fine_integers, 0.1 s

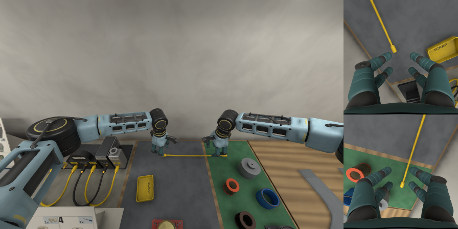R 475 -218 134, 1 2 -100, 96 26 2, 36, tips 19 -26 131, 19 26 131, -19 26 131, -19 -26 131. L 479 60 133, 1 0 -100, -93 37 -1, 36, tips 19 26 131, 19 -26 131, -19 -26 131, -19 26 131. Base. Camera 139 0 676, 75 1 -66, 1 -100 0
47535,-21814,13448,-19035,-24974,-358,3568,1881,-2605,13092,1857,2583,13090,-1857,2561,13083,-1857,-2598,13103,47876,5971,13329,-17582,25932,-114,3586,1882,2605,13089,1857,-2600,13093,-1857,-2579,13103,-1857,2574,13114,0,0,0

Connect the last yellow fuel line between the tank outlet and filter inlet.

49661,-26320,9465,-20798,-23564,-199,3605,1881,-2649,13087,1857,2592,13085,-1857,2570,13078,-1857,-2567,13095,49713,4240,9347,-20285,23938,-177,3583,1882,2610,13085,1857,-2608,13087,-1857,-2587,13097,-1857,2582,13108,-4,10,-3
